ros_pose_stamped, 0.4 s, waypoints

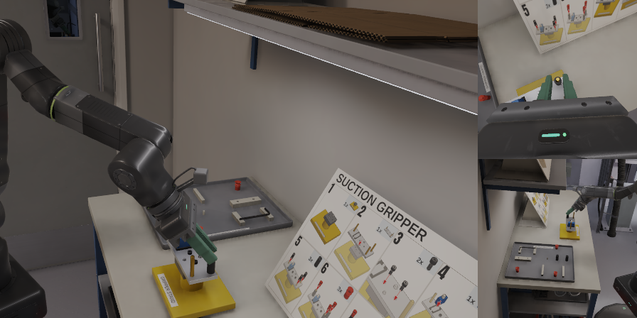R 324 -541 127, 45 -42 -79, -67 -74 0, 21. Base. Camera -212 -1095 644, 68 63 -38, 69 -72 6
pose: {position: {x: 0.3240, y: -0.5408, z: 0.1274}, orientation: {x: 0.882, y: -0.341, z: 0.303, w: 0.118}}
gripper: {position: 0.0206}
base: {forward: 0.0000, left: 0.0000, turn_left: 0.000}

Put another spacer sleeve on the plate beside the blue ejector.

pose: {position: {x: 0.3527, y: -0.4929, z: 0.1640}, orientation: {x: 0.897, y: -0.301, z: 0.307, w: 0.106}}
gripper: {position: 0.0289}
base: {forward: -0.0001, left: -0.0002, turn_left: 0.000}
